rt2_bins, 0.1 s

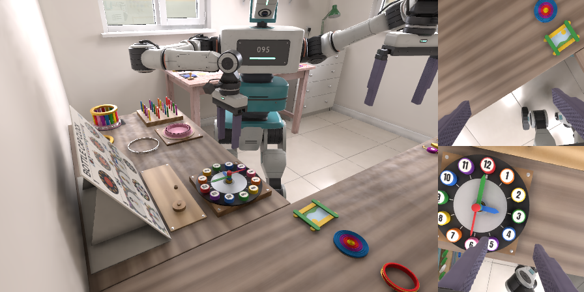R 413 -140 134, 1 0 -100, -84 -54 -1, 71. L 520 301 316, 0 0 -100, 9 -100 0, 128. Base. Camera 1171 -182 537, -87 1 -49, 1 100 1

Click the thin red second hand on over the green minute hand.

0 109 127 128 130 128 133 86 128 128 128 128 128 128 0 128 128 128
